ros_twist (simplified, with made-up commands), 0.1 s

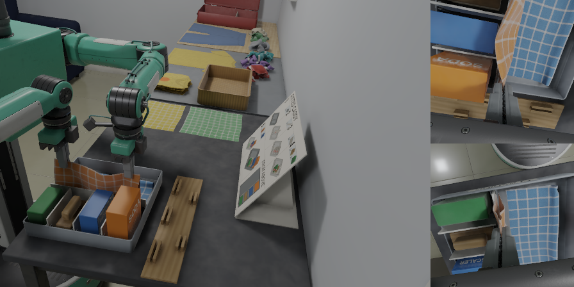R 378 -198 949, 1 0 -100, -14 99 0, 2. L 559 -175 953, 0 0 -100, -13 99 0, 2. Base. Camera 912 -823 1523, -16 83 -53, 96 26 11

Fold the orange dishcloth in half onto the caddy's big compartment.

right_twist: {linear: {x: -0.002, y: 0.014, z: -0.001}, angular: {x: 0.00, y: 0.00, z: 0.00}}
right_gripper: {position: 0.000}
left_twist: {linear: {x: 0.002, y: 0.009, z: 0.001}, angular: {x: 0.00, y: 0.00, z: 0.00}}
left_gripper: {position: 0.003}
cmd_vel: {linear: {x: 0.000, y: 0.000}, angular: {z: 0.00}}
